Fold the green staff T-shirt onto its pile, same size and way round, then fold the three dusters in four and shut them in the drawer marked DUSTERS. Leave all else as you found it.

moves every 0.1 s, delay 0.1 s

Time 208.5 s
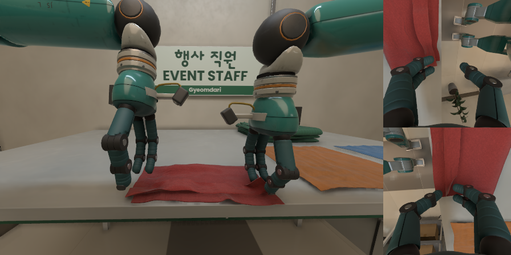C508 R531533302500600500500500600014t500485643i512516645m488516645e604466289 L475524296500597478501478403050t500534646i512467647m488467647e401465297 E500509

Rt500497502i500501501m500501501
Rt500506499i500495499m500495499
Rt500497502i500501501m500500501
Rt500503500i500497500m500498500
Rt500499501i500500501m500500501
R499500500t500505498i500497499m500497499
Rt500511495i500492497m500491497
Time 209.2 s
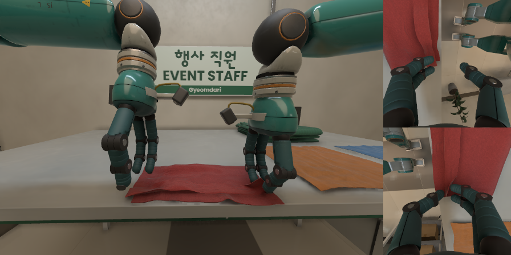C508 R530533302500600500500500600011t500486645i512514646m488514646e604466289 L475524296500597478501478403050t500534646i512467647m488467647e401465297 E500509

Rt500501500i500499500m500499500
Rt500503499i500497499m500497499
Rt500494503i500503502m500503502
Rt500506498i500495499m500495499
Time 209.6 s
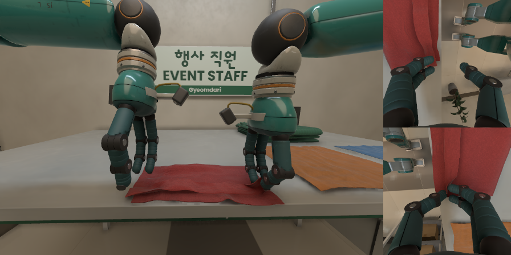C508 R530533302500600500500500600002t500491643i512511645m488510645e603466289 L475524296500597478501478403050t500534646i512467647m488467647e401465297 E500509

Rt500514493i500489495m500488495
R499500500t500520490i500484493m500484493
Rt500517490i500486493m500485493
Ri500487494
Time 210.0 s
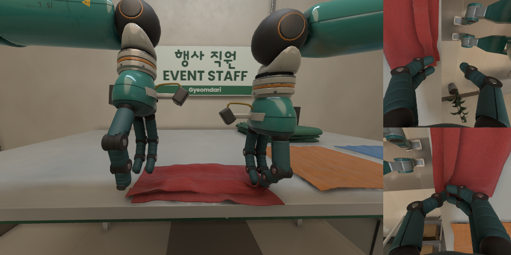C508 R530533302500600500500500600000t500498641i512505643m488504643e603466289 L475524296500597478501478403050t500534646i512467647m488467647e401465297 E500509

Ri500487494
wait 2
R500500500502500500500t500515491
R500499499504500500500
R501499498506500500500
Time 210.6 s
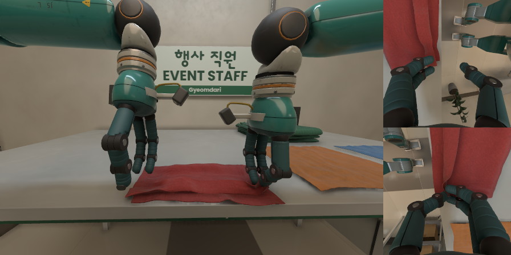C508 R530533302500600503500497600000t500498641i512505643m488504643e603465289 L475524296500597478501478403050t500534646i512467647m488467647e401465297 E500509

R501499497508500500500m500487494
R501498497510500500500i500487494
R501498497510500500500
R502498496510500500500
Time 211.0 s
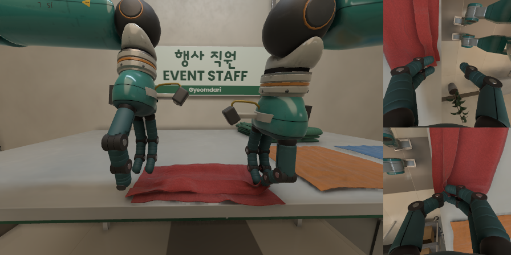C508 R530532301500599516499484599000t500498641i512504643m488504644e605465288 L475524296500597478501478403050t500534646i512467647m488467647e401465297 E500509

R502498496510500500500t500515491
R501499498508500500500
R501499498506500500500
R498500498505499500500m500487493e498521502
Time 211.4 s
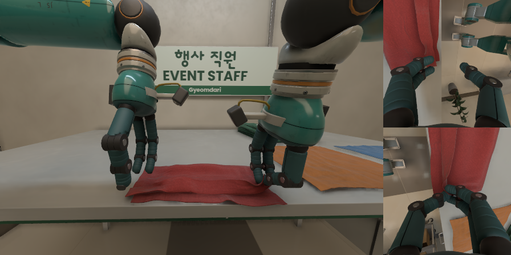C508 R531531301499596528499472596000t500498641i512504643m488504644e605465288 L475524296500597478501478403050t500534646i512467647m488467647e401465297 E500509

R498500498504499500500t500515491e500554500
R500500499504500500500i500487494e496580495
R501499500504500499500e487590490
R503500500502501499500m500486493e483577487
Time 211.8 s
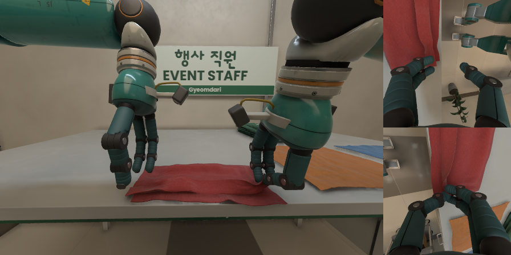C508 R530530300499594534498466594000t500499641i512504644m488504644e603494286 L475524296500598478501478403050t500534646i512467647m488467647e401465297 E500509

R503501500500502500500e489541491
Rt500516491e496512497
hold
R500500500
